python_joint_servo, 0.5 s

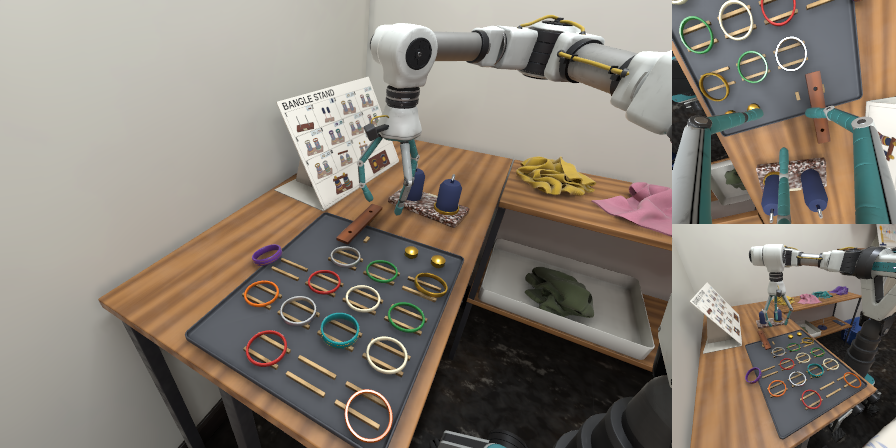R joints 103 57 -92 108 -87 92 -83, 493 -214 120, 0 -1 -100, 70 -72 0, 74, tips 0 -43 199, 38 22 200, -38 22 199. Torso joints 250. Camera 270 390 485, 42 -71 -56, -85 -52 1
arm.servo_j([1.802, 0.989, -1.603, 1.888, -1.511, 1.613, -1.445])
arm.gripper.move(0.074)
arm.move_thumb(0.000, -0.043, 0.199)
arm.move_index(0.038, 0.022, 0.200)
arm.move_middle(-0.038, 0.022, 0.199)
torso.move(0.250)

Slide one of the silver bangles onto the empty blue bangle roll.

arm.servo_j([1.741, 0.693, -1.634, 1.711, -1.552, 1.531, -1.311])
